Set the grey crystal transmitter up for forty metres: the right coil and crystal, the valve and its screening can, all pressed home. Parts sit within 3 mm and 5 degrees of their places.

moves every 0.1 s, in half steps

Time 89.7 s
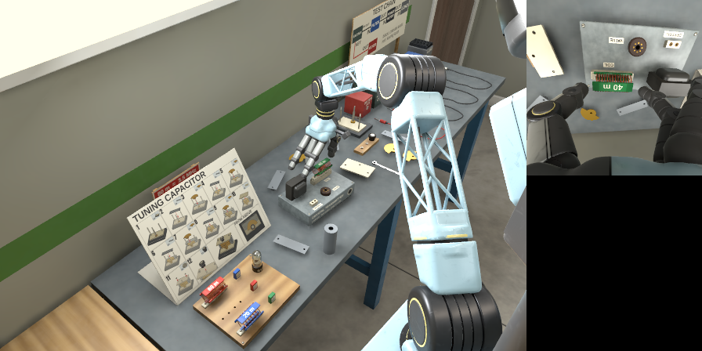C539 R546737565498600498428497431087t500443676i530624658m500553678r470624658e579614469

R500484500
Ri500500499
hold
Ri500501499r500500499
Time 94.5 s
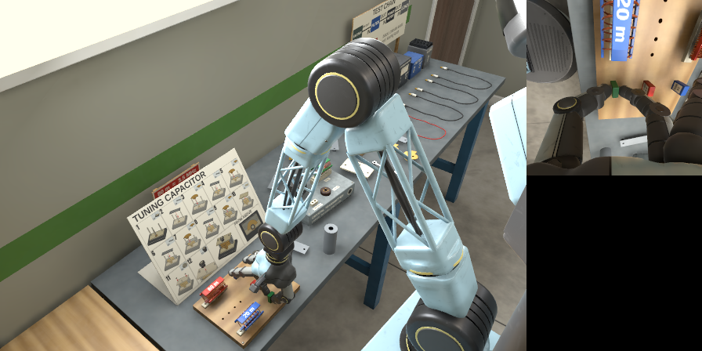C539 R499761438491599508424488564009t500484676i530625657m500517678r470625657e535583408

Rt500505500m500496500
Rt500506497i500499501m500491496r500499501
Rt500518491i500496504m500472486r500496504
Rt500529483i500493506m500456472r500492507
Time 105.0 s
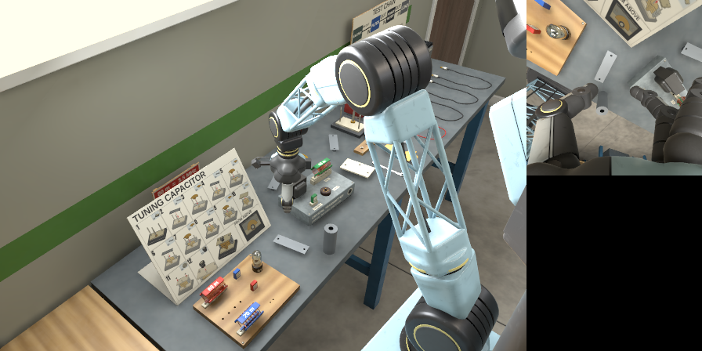C539 R512723497501600509511491599055t500460676i530625657m500538678r470625657e545579409

R460518451496536501500
R462522452496536501500
R462524452498536500500
R460528451498536500500
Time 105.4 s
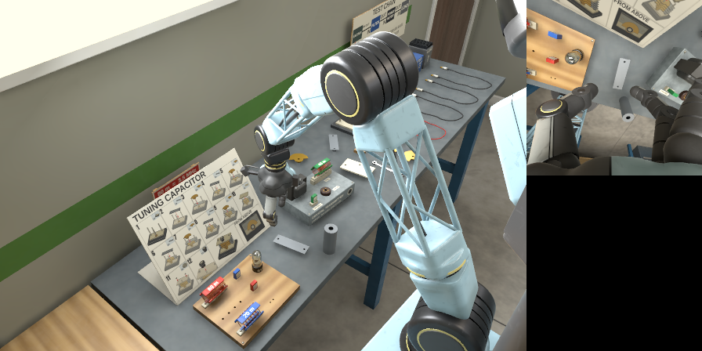C539 R504727486503600507537493593055t500460676i530625657m500538678r470625657e539580405

R460532449498538500500e457512478
R462538448498538500500e455514476
R459542447498536500500
R457548445498534502500
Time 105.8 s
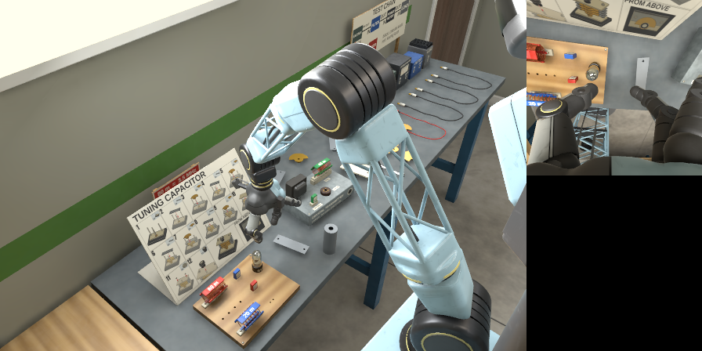C539 R496735475504600505561494579055t500460676i530625657m500538678r470625657e530583400

R461546454500530502500
R471536465500520500500
R484522481498510500500
R495510493498504502500
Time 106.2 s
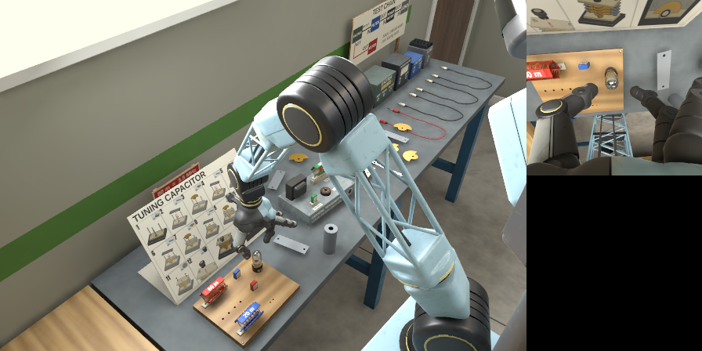C539 R489743467505600504573494568055t500460676i530625657m500538678r470625657e523586398

hold
hold
hold
R502520500t500504500m500496500
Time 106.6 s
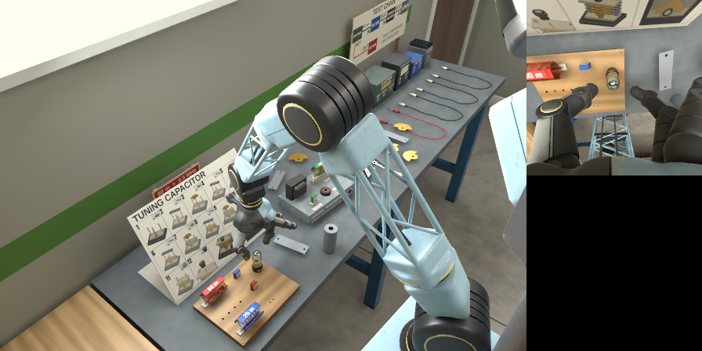C539 R489743467504600503573495568055t500460676i530625657m500538678r470625657e523586398

R502542498t500505500m500495500
R500560498t500505500m500495500
R500564498t500505500m500495500
R502552500t500505500m500495500
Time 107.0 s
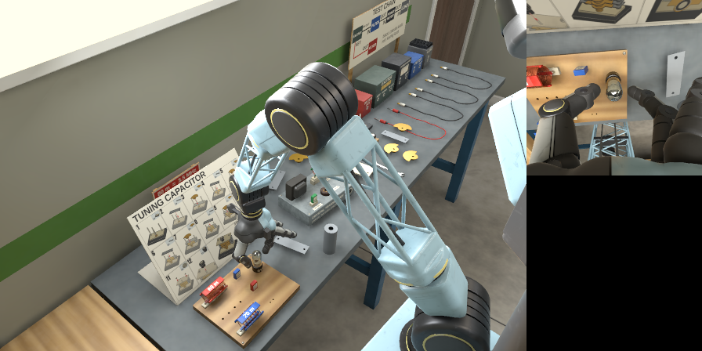C539 R489754467504600503573495568045t500464676i530625657m500533678r470625657e517592403

R502534500t500505500m500495500
R500514500t500505500m500495500
Rt500505500m500495500
R500500500t500505500m500495500
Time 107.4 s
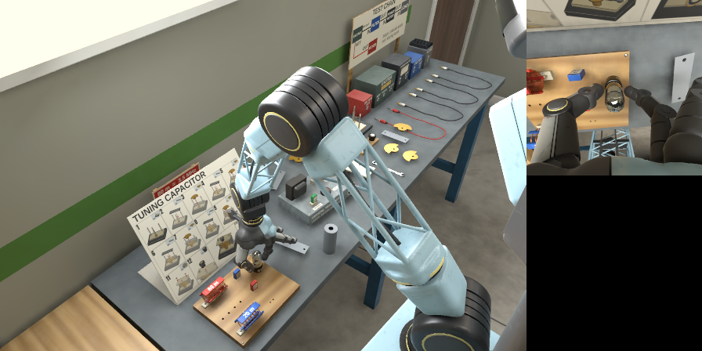C539 R489759467504600503573495568033t500470676i530625657m500527678r470625657e515594405

Rt500505500m500495500
Rt500505500m500495500
Rt500505500m500495500
Rt500506498m500491497r500499501
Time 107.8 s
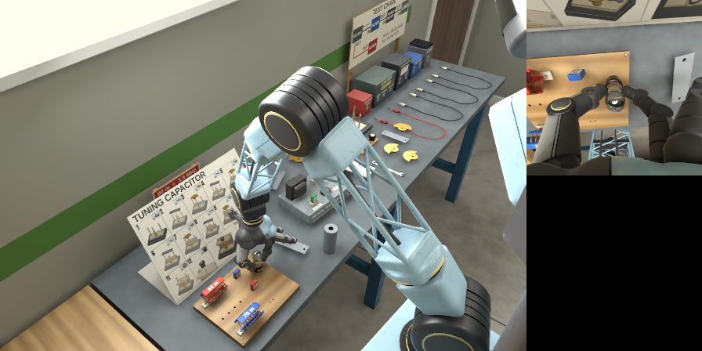C539 R489759467504600503573495568025t500475676i530625657m500523679r470625657e515594405

Rt500519493i500497503m500471487r500496503
Rt500530485i500493506m500455474r500493506
Rt500533483i500491508m500451470r500493506
Rt500534483i500492506m500451470r500492506
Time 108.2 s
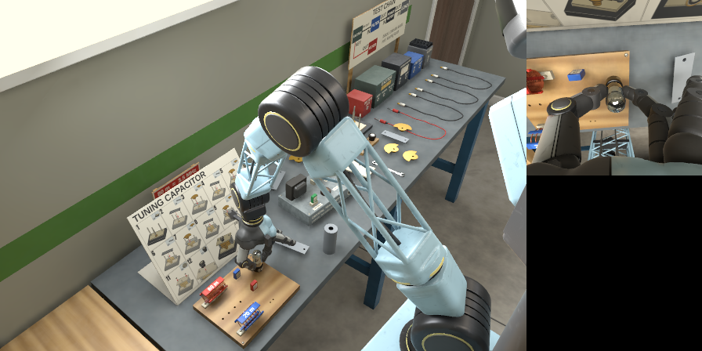C539 R489759467504600503573495568021t500477675i530618663m500521677r470618663e515594405

Ri500492506r500492506
R500496500i500494505r500492506
R503478504r500492505
R508456511i500499500r500493505
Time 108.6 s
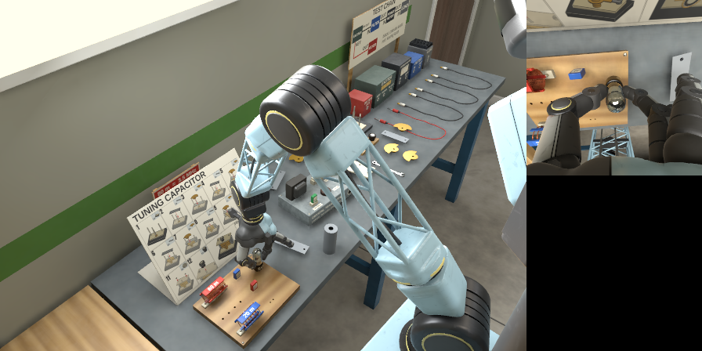C539 R489757467504600503573495568021t500477675i530608670m500521677r470609669e516593405

R524438530500502500500i500498501
R542428551500504500500i500495503r500497502
R553426565500506500500i500494503r500501499
R556430571500506500500
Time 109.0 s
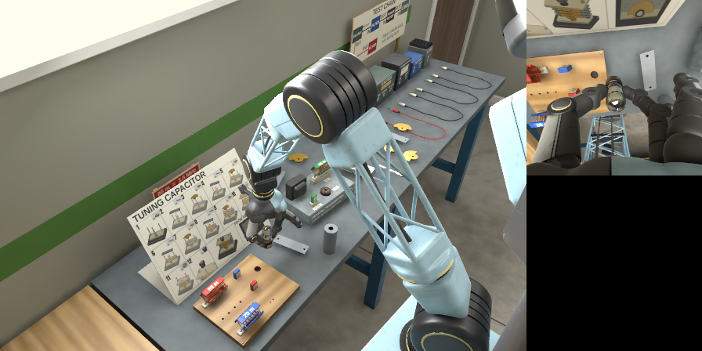C539 R498741478503600504575495566021t500477675i530603673m500521677r470605672e525587404

R556436573500506498500i500496502r500501499
R559442576500506498500i500495502r500497501
R561446578500506500500
R564452580500506500500i500496502r500495502
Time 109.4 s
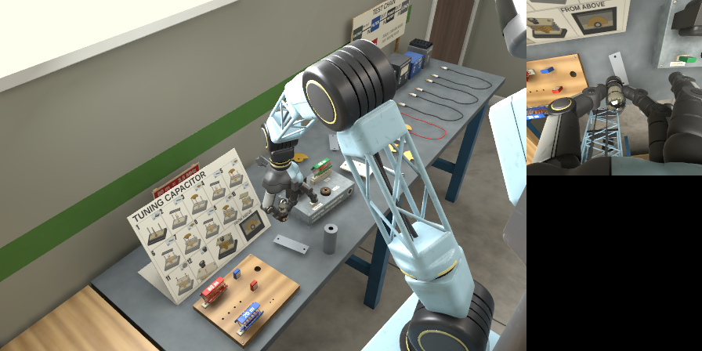C539 R511729494503600503578495562021t500477675i530597675m500521677r470603673e533584408

R565458583500506500500i500497501r500494503
R565466585500506500500r500494503
R567474587r500494503
R567482587500504500500
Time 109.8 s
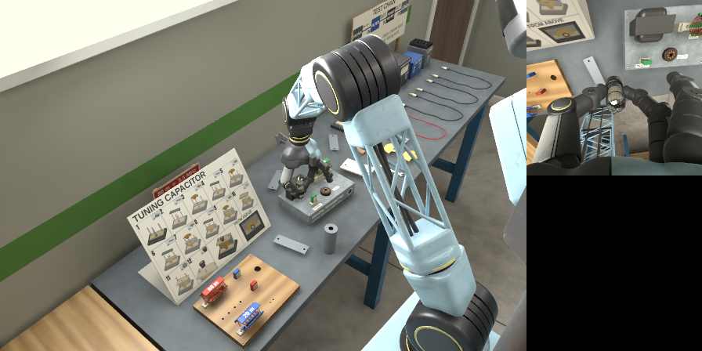C539 R525723512504600502580496560021t500477675i530594676m500521677r470596676e537585416

R568492589
R568502589
R568514589
R565524587
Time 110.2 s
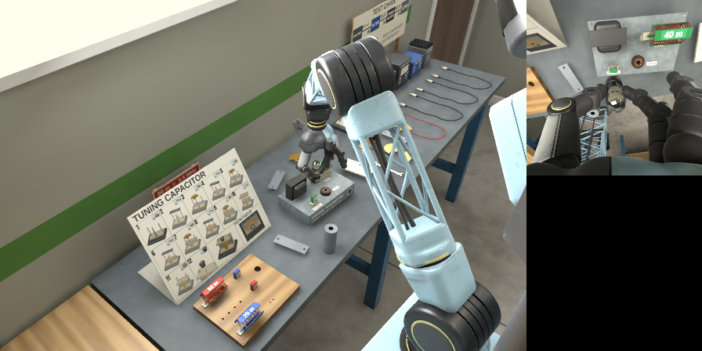C539 R539724531504600502581496559021t500477675i530594676m500521677r470595676e540591430

R560536580502500500500
R553544567
R537538546
R521526527
